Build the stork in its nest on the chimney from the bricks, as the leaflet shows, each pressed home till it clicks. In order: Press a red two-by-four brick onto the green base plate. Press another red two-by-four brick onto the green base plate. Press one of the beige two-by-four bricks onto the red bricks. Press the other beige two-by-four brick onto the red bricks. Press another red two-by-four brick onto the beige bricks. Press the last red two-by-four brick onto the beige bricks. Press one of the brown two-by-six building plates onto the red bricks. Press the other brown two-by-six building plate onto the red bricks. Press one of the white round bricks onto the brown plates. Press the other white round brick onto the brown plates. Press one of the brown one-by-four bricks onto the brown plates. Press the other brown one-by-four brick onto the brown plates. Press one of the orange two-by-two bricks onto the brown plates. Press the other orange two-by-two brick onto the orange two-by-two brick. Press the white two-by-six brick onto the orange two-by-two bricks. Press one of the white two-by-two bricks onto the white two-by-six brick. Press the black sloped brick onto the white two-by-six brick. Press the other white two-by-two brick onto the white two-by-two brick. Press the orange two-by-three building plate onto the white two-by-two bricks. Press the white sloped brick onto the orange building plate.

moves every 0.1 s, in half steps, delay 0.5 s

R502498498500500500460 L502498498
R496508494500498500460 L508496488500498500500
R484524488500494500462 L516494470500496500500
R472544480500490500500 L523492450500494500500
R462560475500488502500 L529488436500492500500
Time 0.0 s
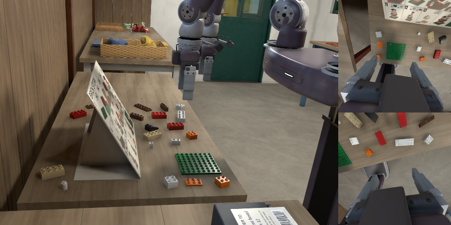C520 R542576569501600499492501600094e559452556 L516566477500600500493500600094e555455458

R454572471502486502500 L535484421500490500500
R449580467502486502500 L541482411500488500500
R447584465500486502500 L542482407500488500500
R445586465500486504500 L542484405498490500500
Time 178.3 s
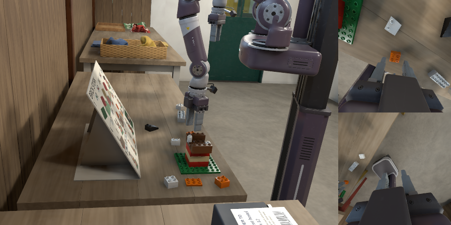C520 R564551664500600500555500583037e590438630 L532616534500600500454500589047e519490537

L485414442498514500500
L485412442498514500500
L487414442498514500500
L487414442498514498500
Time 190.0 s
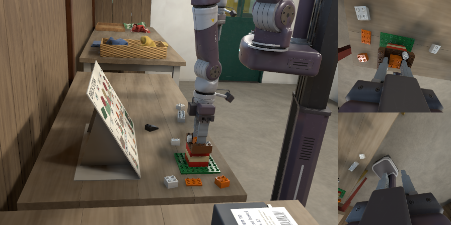C520 R564551663500600500555500583037e590438630 L531605483500600500485500599037e529478481

L537556433500474498500
L533566443498474498500
L525566460498478500500
L518560474498484500500e509562464
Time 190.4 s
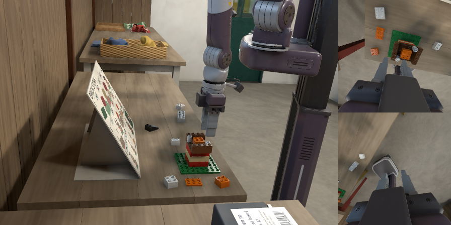C520 R564551663500600500555500583037e590438630 L539595471499600500478500598037e542470470

L510544486498490500500e500544478
L504528496e498528490
L502512500
hold
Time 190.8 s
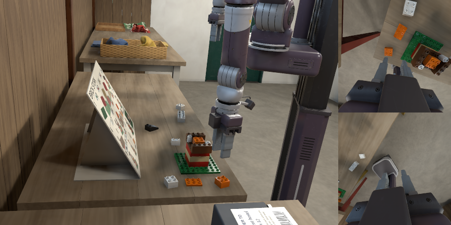C520 R564550663500600500555500583037e590438630 L545606458500600501462499592037e547480460

hold
hold
L500500502
hold
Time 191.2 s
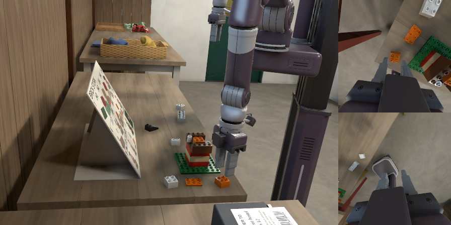C520 R564551663500600500555500583037e590439630 L548617454500600500455500589037e548490455

hold
hold
L502498500500500500510
hold
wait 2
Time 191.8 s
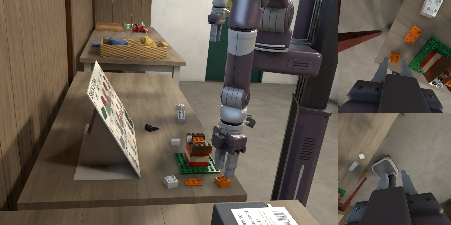C520 R564551663500600500555500583037e590439630 L548617454500600500455500589037e548491455

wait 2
L500512502
L500526502
L500534502
L500534502
L500526500
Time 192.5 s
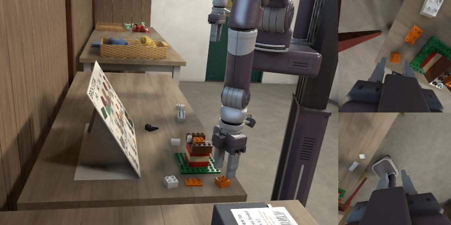C520 R564551663500600500555500583037e590439630 L548617454500600500455500589047e548490454

L502514500
L502504502
hold
hold
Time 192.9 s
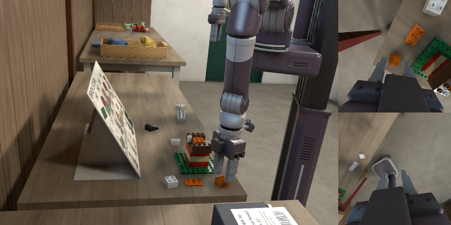C520 R564551663500600500555500583037e590439630 L548623454500600500455500589047e547498454

hold
L500498500500500500460
L500498500500500500460
L502498500500500500464
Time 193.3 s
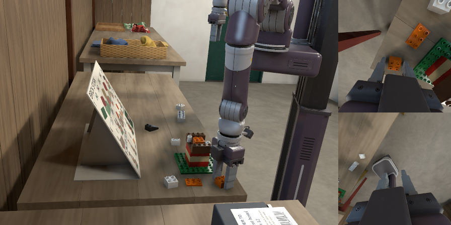C520 R564551663500600500555500583037e590439630 L548626454500600500455500589047e547500453

hold
hold
hold
L500480502
L500460502
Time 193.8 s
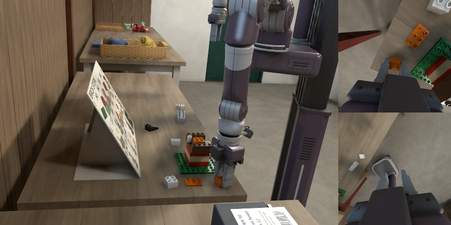C520 R564551663500600500555500583037e590439630 L548626454500600500455500589030e547500453

L500440502
L498426506500502500500
L492416516500506500500
L484416528502514500500
L473430548502520500500
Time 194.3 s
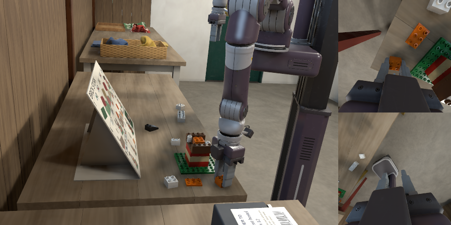C520 R564551663500600500555500583037e590439630 L548624454500600500455500589030e547498454

L463448567500524500500
L457472579500526500500
L455488583502526500500
L459498575502522500500
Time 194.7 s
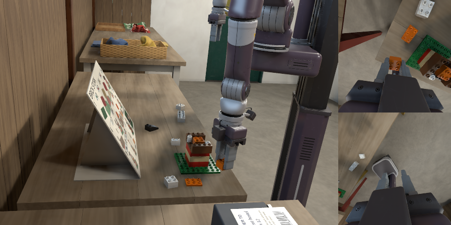C520 R564551663500600500555500583037e590439630 L546607457500600499458500591030e547478460

L467504561502518500500
L479508542
L488508524502504502500
L496504510
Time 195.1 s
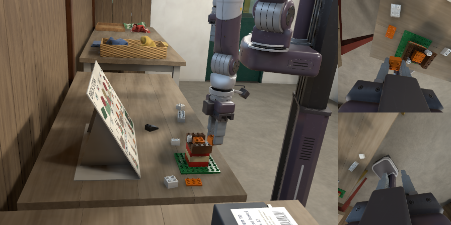C520 R564551663500600500555500583037e590439630 L538598472500600499475501597030e537471474

hold
hold
hold
hold
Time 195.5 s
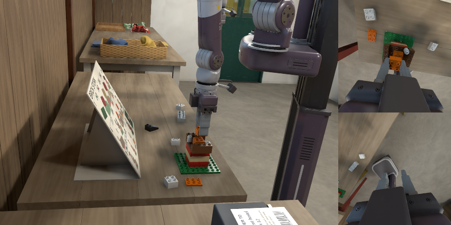C520 R564551663500600500555500583037e590439630 L532598482501600499485501599030e531472482

hold
L500510500
L500520500
L502518502
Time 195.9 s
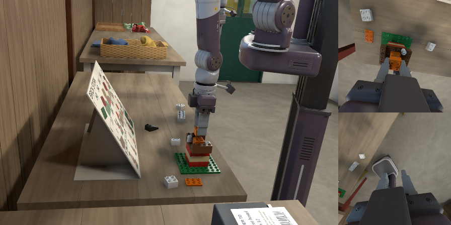C520 R564551663500600500555500583037e590439630 L531599484500600500486500599030e530473483

L502510500
L502504500
hold
hold
hold
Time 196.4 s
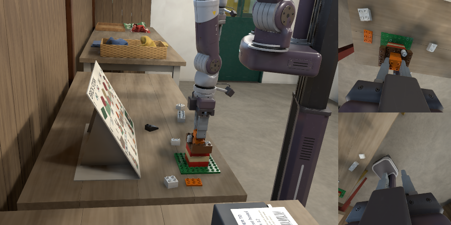C520 R564551663500600500555500583037e590439630 L531602484500600500486500599030e529476482

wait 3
L502510500
L502518500
L502516500
hold
L502508500
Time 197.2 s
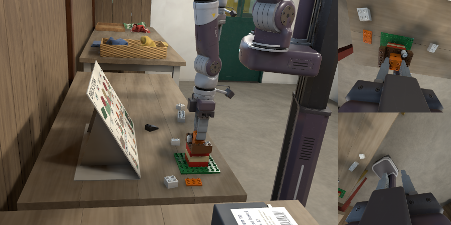C520 R564551663500600500555500583037e590439630 L531603484500600500486500599030e528476482

L502502500
hold
hold
hold
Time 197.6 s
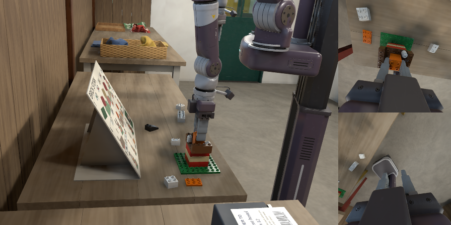C520 R564551664500600500555500583037e590439630 L531604484500600500486500599030e528478482

L502502500500500500510
L502502500500500500509
hold
hold
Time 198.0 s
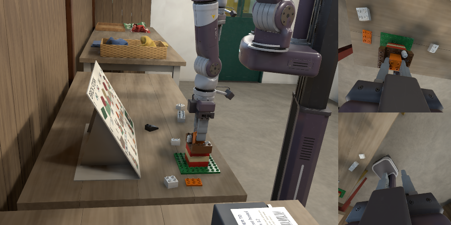C520 R564551663500600500555500583037e590439630 L531604484500600500486500599030e528477482

hold
hold
L500478502500500500508
L500456506
L500438518
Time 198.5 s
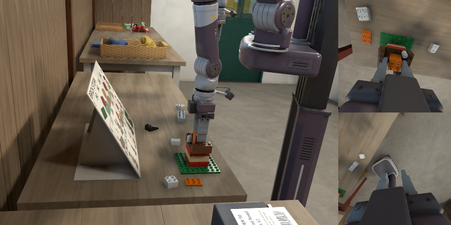C520 R564551663500600500555500583037e590439630 L531604484500600500486500599039e528478482

L499432534
L497448562500490500500
L495474586502476500500
L494500598502466500500
L494518600502460500500
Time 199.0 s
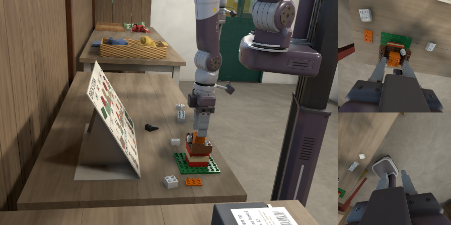C520 R564551663500600500555500583037e590439630 L531598485500600500486500599047e530473483

L494528602502456500500
L494530600502454500500
L496530600504454502500
L496530598504456502500
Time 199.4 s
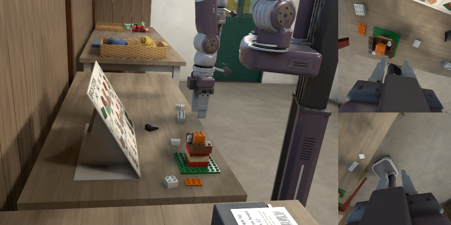C520 R564551663500600500555500583037e590439630 L530590502500600499471501596047e528463502

L496530598504456500500
L494530600502454500500
L494530598502456502500
L494530598504456502500
